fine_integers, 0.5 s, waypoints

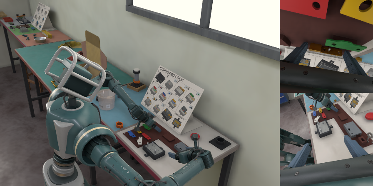R 433 -318 156, 9 86 -50, 100 -10 0, 89. L 555 73 22, 65 4 -76, -6 100 0, 93. Base. Camera -264 -1075 1024, 46 75 -48, 86 -51 2
43293,-31751,15584,-16730,-15135,-9680,8886,55469,7294,2177,-665,24284,309,9320,0,0,0

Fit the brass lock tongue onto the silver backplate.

43291,-31729,15587,-16728,-15134,-9678,8886,55480,7297,2182,-667,24280,310,8006,-17,0,0
